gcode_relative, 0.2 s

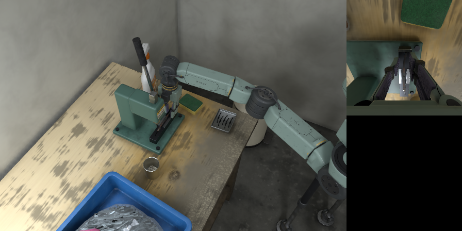R 645 -545 69, 4 3 -100, -71 70 -1, 24. Camera 841 346 1212, -14 -60 -79, -96 27 -4

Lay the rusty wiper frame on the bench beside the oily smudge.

G91 G1 X0.0 Y0.0 Z0.0 A0.4 B-0.2 C-0.5 S0.0
